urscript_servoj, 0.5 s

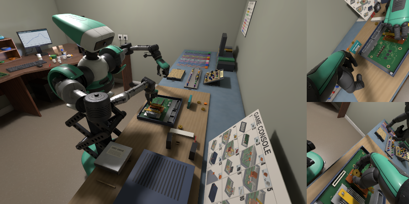R joints 102 27 -97 108 106 -50 -27, 379 87 76, 0 -1 -100, -20 98 -1, 17, tips 15 31 124, 23 64 125, 6 63 124, -9 41 57, -22 41 51. L joints 106 105 -84 134 93 -62 5, 398 319 163, 1 1 -100, -91 42 -1, 13, tips 17 -27 106, 17 -67 108, 6 -43 74, -10 -41 66, -21 -39 60. Torso joints 206. Base. Camera 698 -702 644, -29 78 -55, 94 34 -1
servoj([1.7826, 0.4716, -1.6922, 1.8818, 1.8526, -0.8773, -0.4749]) # right
rq_move(209) # right
set_thumb([0.015, 0.031, 0.124]) # right
set_index([0.023, 0.064, 0.125]) # right
set_middle([0.006, 0.063, 0.124]) # right
set_ring([-0.009, 0.041, 0.057]) # right
set_little([-0.022, 0.041, 0.051]) # right
servoj([1.8554, 1.8303, -1.4730, 2.3411, 1.6285, -1.0860, 0.0903]) # left
rq_move(220) # left
set_thumb([0.017, -0.027, 0.106]) # left
set_index([0.017, -0.067, 0.108]) # left
set_middle([0.006, -0.043, 0.074]) # left
set_ring([-0.010, -0.041, 0.066]) # left
set_little([-0.021, -0.039, 0.060]) # left
set_torso([0.206])
set_base([0.000, 0.000, 0.0000])

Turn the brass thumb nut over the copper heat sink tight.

servoj([1.8373, 0.4892, -1.7407, 2.1522, 1.0921, -0.9504, 0.8689]) # right
rq_move(249) # right
set_thumb([0.017, 0.042, 0.121]) # right
set_index([0.023, 0.060, 0.124]) # right
set_middle([0.006, 0.059, 0.123]) # right
set_ring([-0.010, 0.043, 0.056]) # right
set_little([-0.021, 0.041, 0.051]) # right
servoj([1.8564, 1.8305, -1.4716, 2.3422, 1.6282, -1.0876, 0.0913]) # left
set_middle([0.006, -0.044, 0.074]) # left
set_ring([-0.010, -0.041, 0.065]) # left
set_little([-0.021, -0.040, 0.059]) # left
set_base([0.000, 0.000, -0.0001])
